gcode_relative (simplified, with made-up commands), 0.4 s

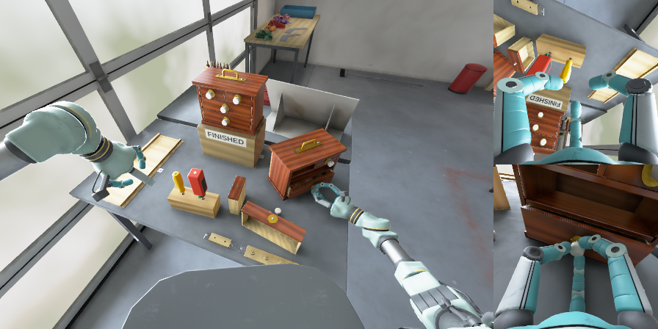R 562 -328 828, 81 55 -19, 48 -82 -32, 17, tips 0 -16 145, 20 2 145, -8 11 144. L 485 269 1066, 28 -14 -95, -40 88 -25, 43, tips 0 30 132, 26 -14 132, -25 -15 132. Base. Head -4 47. Camera 105 -5 1508, 68 -5 -73, -7 -100 0

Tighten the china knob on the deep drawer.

T1 G91 G1 X-0.5 Y-0.3 Z-0.1 A-1.9 B-0.7 C-0.1 S8.1
T1 M100 (thumb) 0.0 -13.0 11.0
T1 M100 (index) 15.2 1.8 14.8
T1 M100 (middle) -7.1 12.5 14.3
T2 G91 G1 X0.0 Y0.0 Z0.0 A0.0 B0.0 C0.0 S43.0
